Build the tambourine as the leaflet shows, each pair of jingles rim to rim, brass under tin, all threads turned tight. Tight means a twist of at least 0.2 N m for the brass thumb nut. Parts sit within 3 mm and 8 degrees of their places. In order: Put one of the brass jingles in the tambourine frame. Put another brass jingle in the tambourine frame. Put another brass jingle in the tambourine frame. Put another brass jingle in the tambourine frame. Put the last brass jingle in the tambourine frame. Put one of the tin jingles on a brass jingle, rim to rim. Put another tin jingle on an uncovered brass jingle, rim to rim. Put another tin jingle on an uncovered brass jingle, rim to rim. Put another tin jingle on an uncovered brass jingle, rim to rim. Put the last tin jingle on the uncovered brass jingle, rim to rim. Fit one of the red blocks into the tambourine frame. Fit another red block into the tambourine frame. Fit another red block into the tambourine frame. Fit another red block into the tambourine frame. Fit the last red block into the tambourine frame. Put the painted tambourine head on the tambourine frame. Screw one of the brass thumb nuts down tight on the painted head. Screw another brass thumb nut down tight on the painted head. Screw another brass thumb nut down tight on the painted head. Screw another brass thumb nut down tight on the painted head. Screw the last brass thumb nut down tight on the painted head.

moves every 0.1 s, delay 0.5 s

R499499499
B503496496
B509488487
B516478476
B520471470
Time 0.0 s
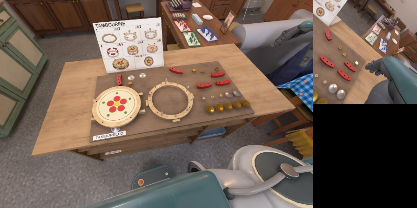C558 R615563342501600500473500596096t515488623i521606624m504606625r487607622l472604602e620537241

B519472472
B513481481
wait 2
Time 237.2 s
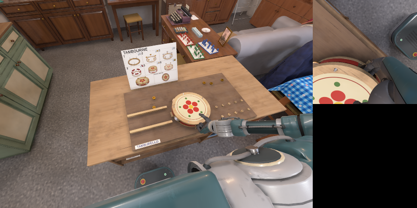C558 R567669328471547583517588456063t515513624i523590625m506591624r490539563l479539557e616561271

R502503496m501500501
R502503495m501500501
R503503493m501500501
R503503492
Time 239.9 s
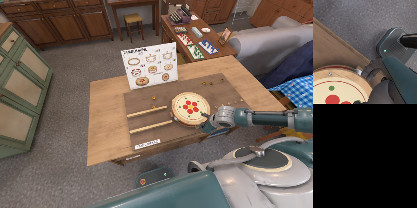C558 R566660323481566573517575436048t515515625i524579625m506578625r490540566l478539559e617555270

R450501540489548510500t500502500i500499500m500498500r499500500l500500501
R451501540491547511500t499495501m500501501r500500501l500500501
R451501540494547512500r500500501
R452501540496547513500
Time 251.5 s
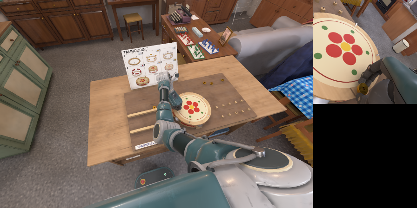C558 R530671352501600499570499429017t515530624i524561625m506562625r490543556l478542551e508618287

R499500498500494500500t500499500i500500499m500500499
R499500498500489500500t500498500i500501500m500501500e507508492
R499500498500478500500t499498500i500502500m500502500e519516485
R499499498500467500500t499496500i499503500m500504500e534523478
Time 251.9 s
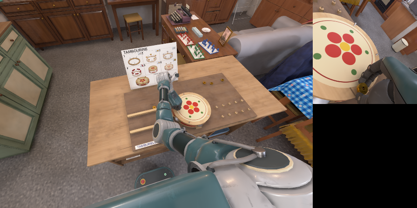C558 R529671352501600499570499428018t516530624i524562625m506563625r490543556l478542551e508618288

R499499498500455501500i499506500m500504500r500498504l500498504e549527472
R498500498500446501500i500505500r500499503l500499503e553526467
R499500497500441501500r500498506l500498506
R499499498500440500500m500501500r500499504
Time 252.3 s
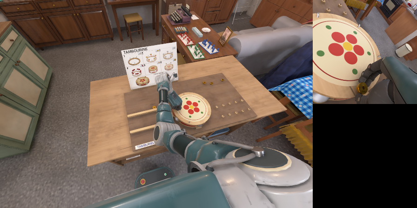C558 R529671352501600499577499436022t516527625i524564625m506564625r490543556l478542551e509620286

R500498499501440500500r500500504l500500503e563508470
R500499500501440500500r500500502l501500502e572500476
R501499500500440501500r500500502
R501499500500440501500r500500502e573483486
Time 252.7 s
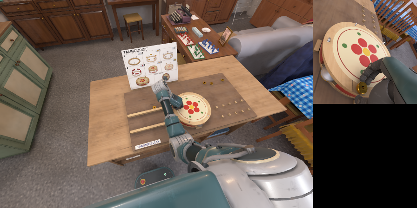C558 R529671351501600499600499495030t515524625i524569625m506568625r490542559l478540554e525630275

R502497501501440501500r500500502l500500501
R502497501501441502500r500499501
R501496502501442502500
R500496503500442502500
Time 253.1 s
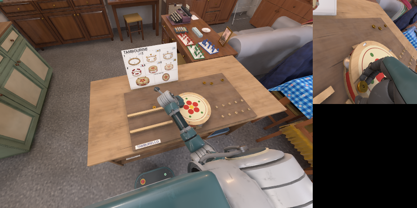C558 R529671352502600499563500577031t515524625i524570625m506569625r490541564l479539558e555633261

R500496503500446501500
R501496503500451502500
R500496502501455502500
R500496502501456502500e510467534
